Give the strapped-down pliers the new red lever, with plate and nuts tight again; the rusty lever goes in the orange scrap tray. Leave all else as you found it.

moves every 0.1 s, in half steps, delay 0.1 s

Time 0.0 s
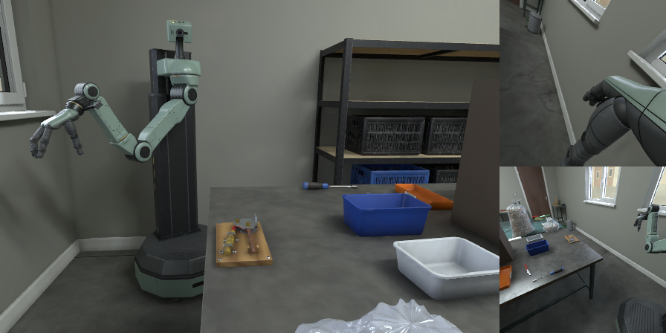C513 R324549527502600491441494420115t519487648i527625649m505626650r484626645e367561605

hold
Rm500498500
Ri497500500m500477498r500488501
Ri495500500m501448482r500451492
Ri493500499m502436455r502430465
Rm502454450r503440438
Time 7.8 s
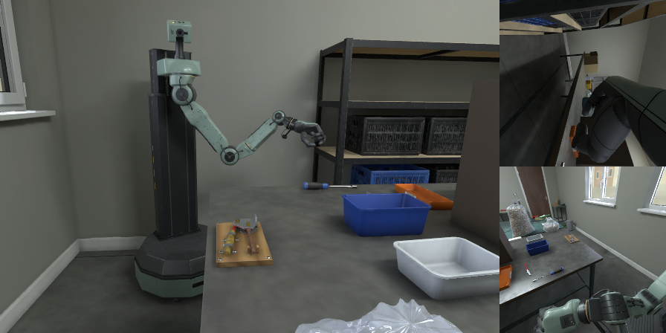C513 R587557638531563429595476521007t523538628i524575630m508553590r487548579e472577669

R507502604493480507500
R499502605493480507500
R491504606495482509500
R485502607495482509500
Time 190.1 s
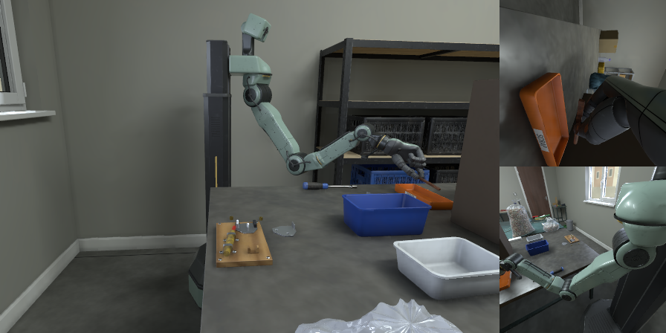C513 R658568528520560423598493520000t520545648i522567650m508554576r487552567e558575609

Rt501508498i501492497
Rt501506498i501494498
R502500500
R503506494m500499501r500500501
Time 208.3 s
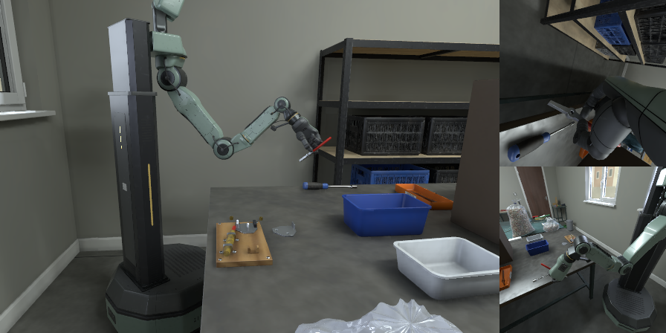C513 R568556586528562427571538559000t523544628i525566631m508554576r487552567e465558616

B439496560
B440496559
B443496557
B446496554
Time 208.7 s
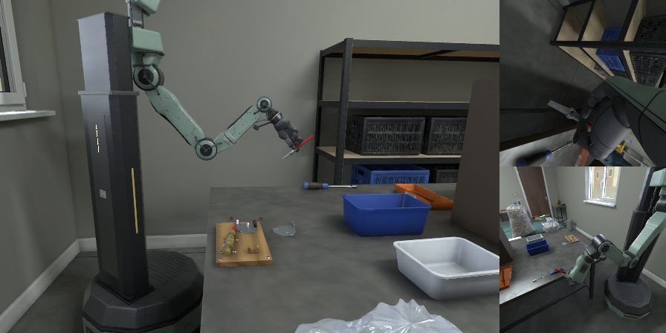C513 R553557599540562433560538571000t523544628i525566631m508554576r487552567e445558610

B449497550
B451497546
B455497544
B459498540
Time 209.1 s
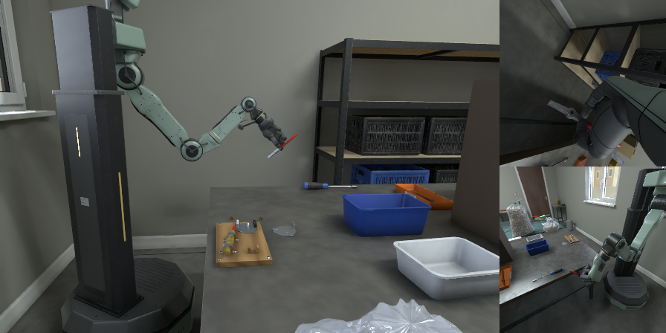C513 R534557610552562441545538581000t523544628i525566631m508554576r487552567e428558602

R500500500 B464498534
B468498530
B472498526
R500500500 B477499519
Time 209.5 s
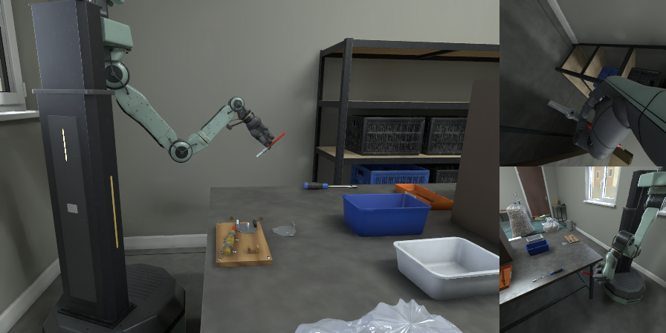C513 R521557616559562448535538586000t523544628i525566631m508554576r487552567e417558594

B482499513
R502502500 B487499510
R502502500500502500500 B492499507
Rt503507497
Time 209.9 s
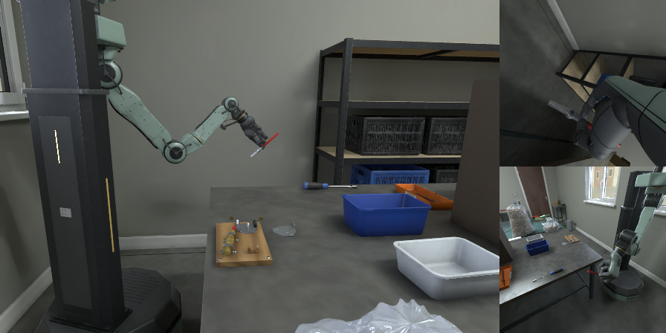C513 R515557616562562452530538587000t523544628i525566631m508554576r487552567e412558589

hold
hold
hold
hold
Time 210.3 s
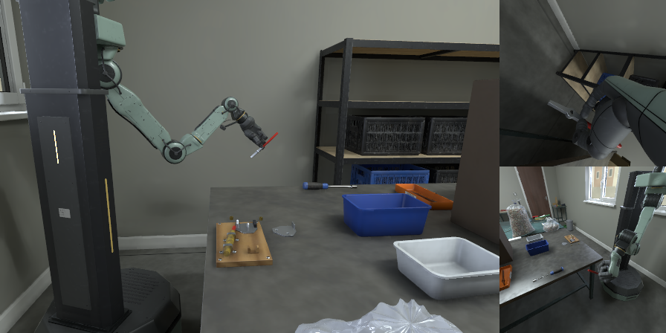C513 R515557616562562451531538587000t524544628i525566631m508554576r487552567e412558589

hold
hold
hold
R500498500
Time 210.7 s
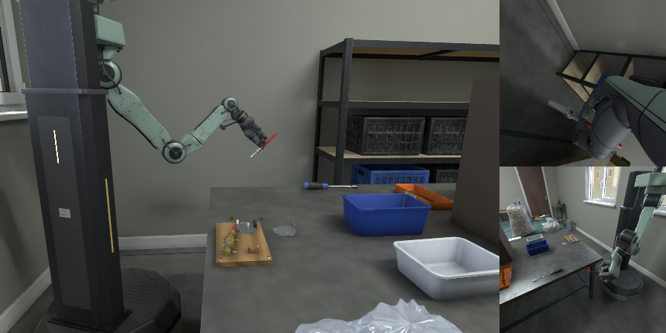C513 R515557616562562451531538587000t524544628i525566631m508554576r487552567e412558589

hold
B500500500
B500500497
B500500492
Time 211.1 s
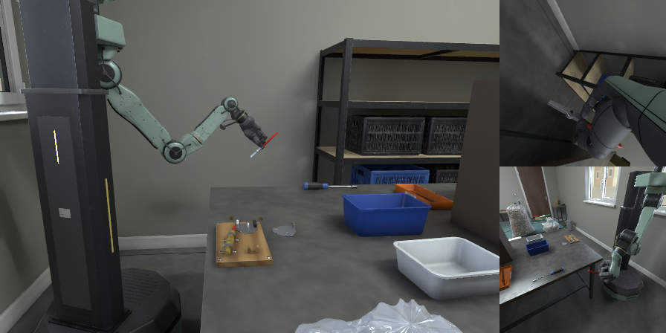C513 R515557616562562451531538587000t524544628i525566631m508554576r487552567e412558589

B500500484
B500500478
R500500498 B500500472
R500500498 B500500466
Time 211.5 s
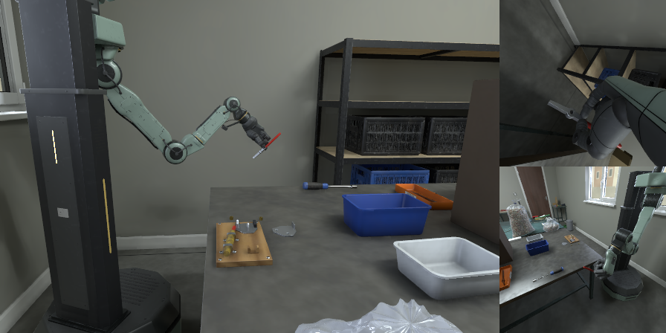C513 R519557608559562448535538586000t524544628i525566631m508554576r487552567e414558587

R500500498 B500500461
B500500456
B499500451
R500500498 B499500447
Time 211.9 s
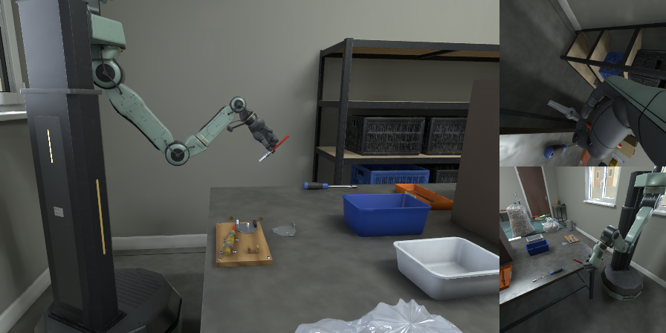C513 R526557586552562441546538580000t524544628i525566631m508554576r487552567e419558579

B500500443
B500500439
B499500437
B499500435
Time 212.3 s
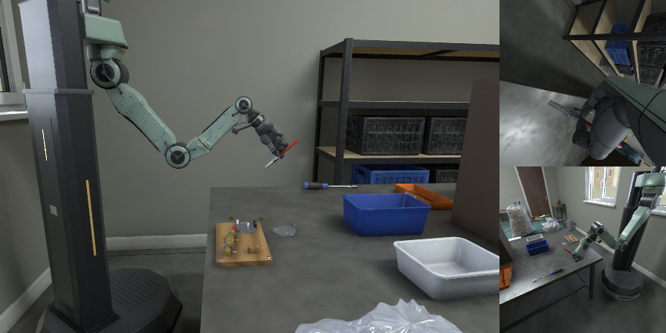C513 R530557558542562434558538572000t524544628i525566631m508554576r487552567e424558566

B499500434
R500498500 B499500433
B500500432
B500500432
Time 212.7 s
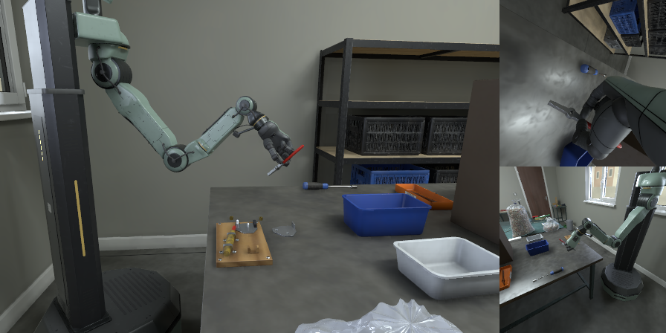C513 R528557516526562426573538557000t524544628i525566631m508554576r487552567e427558551

R500500500 B499500435
B499500436
B499500437
B499500440
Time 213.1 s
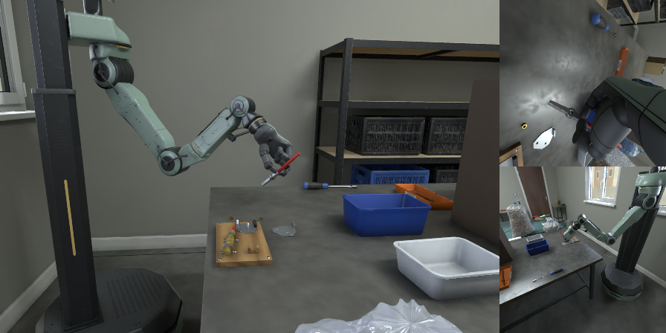C513 R519557480510562422583538541000t524544628i525566631m508554576r487552567e427558535

B499500444
Rt501507498i501491494 B500500447
B500500452
B500500457
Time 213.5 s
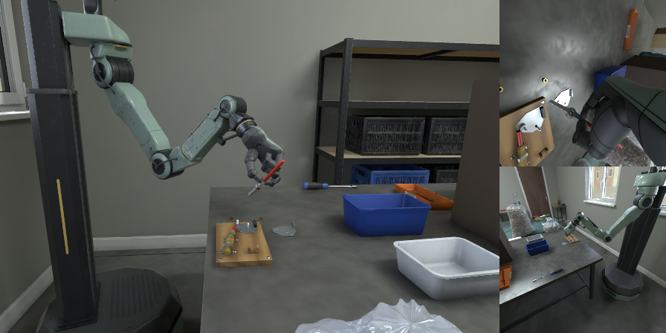C513 R506557452497562421589538526000t524543629i525566630m508554576r487552567e424558521

R500500502 B499500463
B499499468
R500498502 B500499473
B500499479
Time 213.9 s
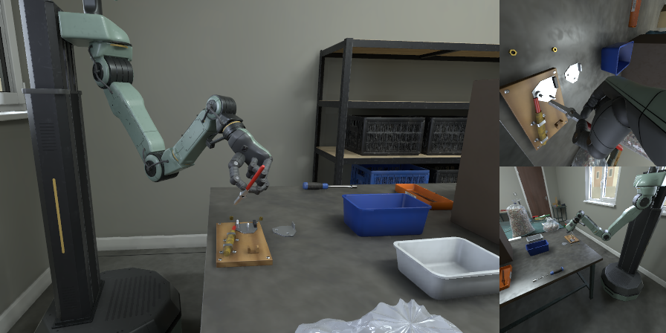C513 R495557436488562422591538516000t524543629i525566630m508554576r487552567e420558513

R502500502 B499499486
R502500504 B499499492
hold
hold
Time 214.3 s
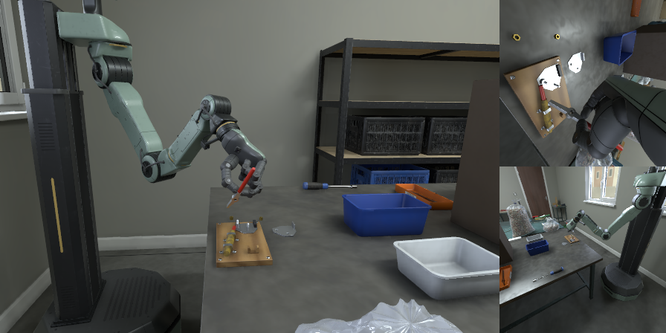C513 R491557430485562423592538513000t524543629i525566630m508554576r487552567e419558509

hold
R500502500504500500500 B500500500
R502504500508502499500
R504508500514504496500
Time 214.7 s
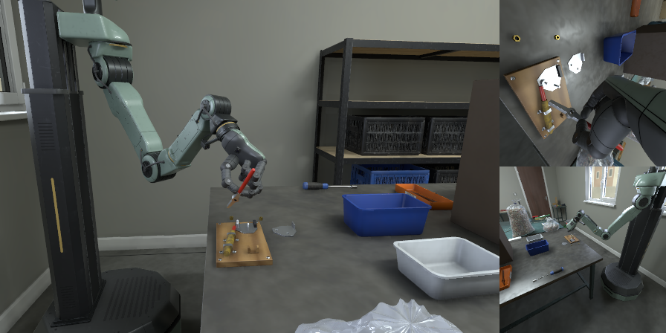C513 R491557430485563424592537514000t524543629i525566630m508554576r487552567e419558509

R506514499520504496500
R508518499527506493500
R508522499531508492500
R508524499533508492500
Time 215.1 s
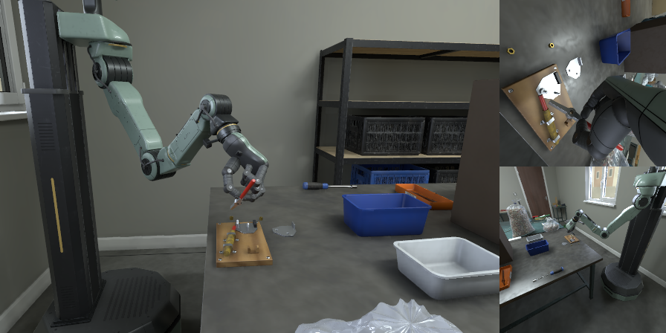C513 R492561431485576437594531515000t524543629i525566630m508554576r487552567e420555505

R508526499535506492500
R508526499537506491500
R508526497537508491500
R508526497535508490500
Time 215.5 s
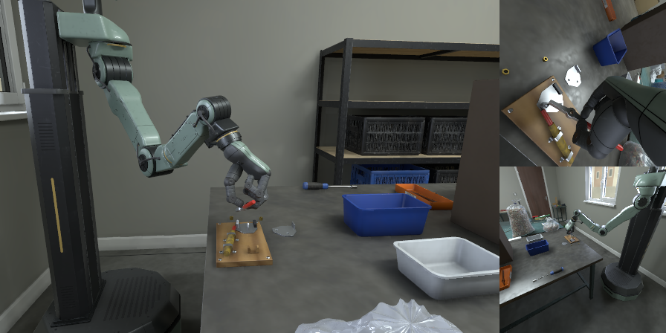C513 R494568432487591460596522517000t524543629i525566630m508554576r487552567e421551498

R506528497535508490500
R508528499535508492500t500507497
R508526499533508492500
R506522497527506493500
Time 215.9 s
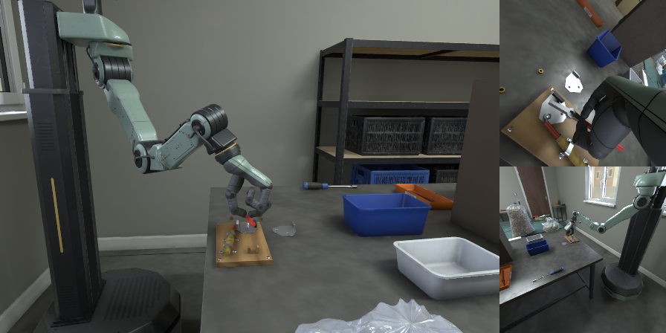C513 R496575433491599487598511516000t524543629i525566630m508554576r487552567e420546491

R504518498521506493500
R502512500515504494500
R502508500510502497500
hold
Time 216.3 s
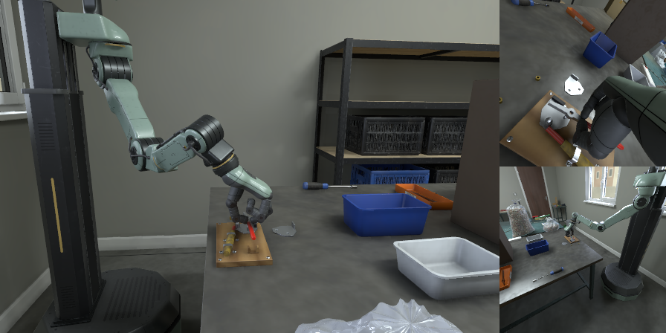C513 R497579433495600503599505513000t523543629i525566630m508554576r487552567e419543487

hold
hold
R498500500500500500500
R500500500502500500500
R500502502504500502500
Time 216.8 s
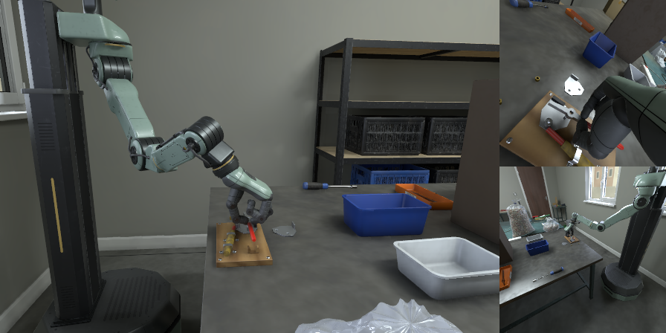C513 R497579433495600504599505513000t523543629i525566630m508554576r487552567e419542486

R500504502504502502500
R500506500
R498508500
R498510500
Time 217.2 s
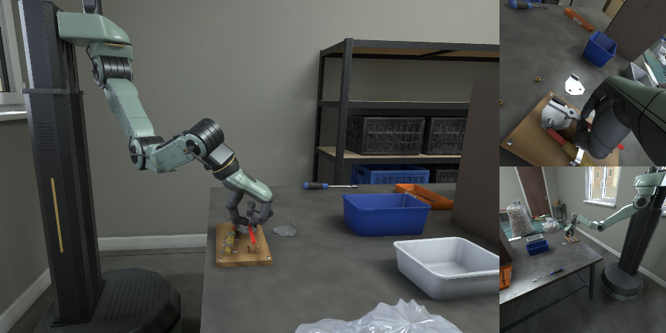C513 R497580433494600506599505512000t523543629i525566630m508554576r487552567e419542486

R500510500
R500512500
R500512500
R500510500
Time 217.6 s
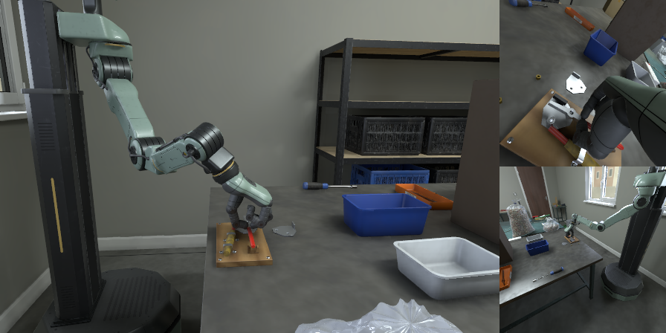C513 R497582433494600506599505512000t523543629i525566630m508554576r487552567e419542486

R500508500
R500510500
R500510500
R500506500
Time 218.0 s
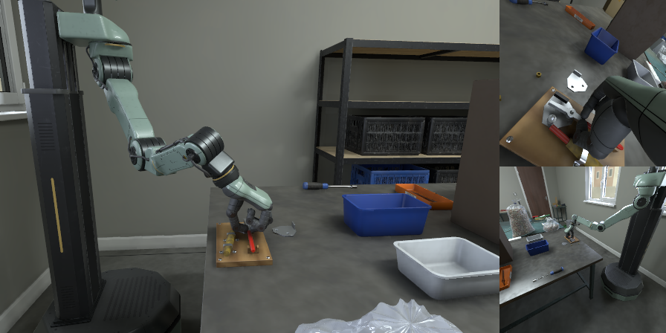C513 R497585433494600506599505512000t523543629i525566630m508554576r487552567e418543486

R500504500
hold
hold
R498502500502500500500t500504498i501496497
Rt501500500i500499500
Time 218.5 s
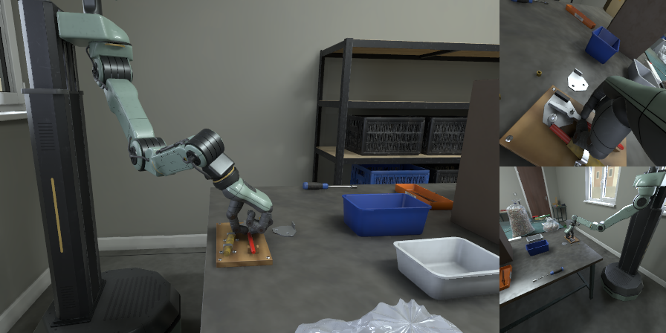C513 R497586433494600506599505512000t523543629i525566630m508554576r487552567e418543486

R500502500500500500500t500499500i500501500
hold
Rt500498500i500501499
Rt500498500i500501500
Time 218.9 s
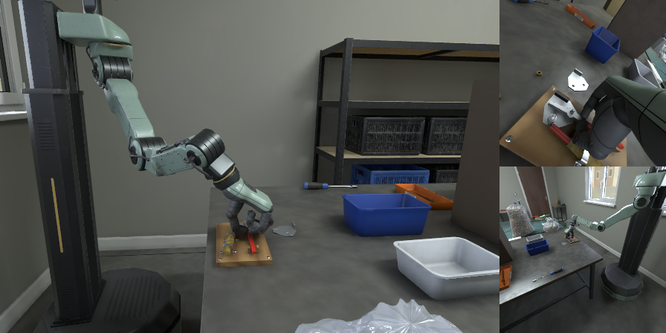C513 R497586433493600507599506512000t523543629i525567631m508554576r487552567e419542486

Rt500493501i499505500m500500501r500500501
Rt499492501i499507500m500499506r500498505
Rt499492500i499505500m500498509r500499506
Rt499493500m500498509r500499506
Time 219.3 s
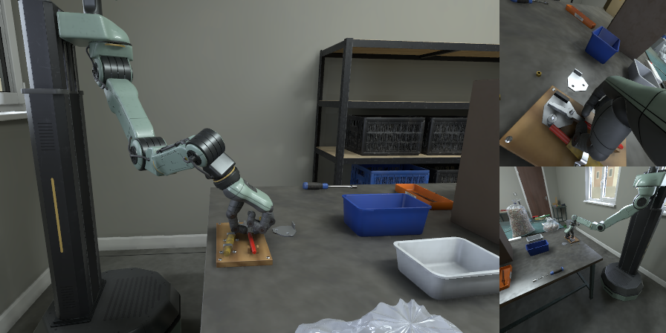C513 R498585433493600507599506512006t523538629i524573630m508553579r487551570e419542486

R498502500m500500507r500499506
R498498500m500501505r500498505
R498490502m500500503r500498505
R500476502t500500501m499500502
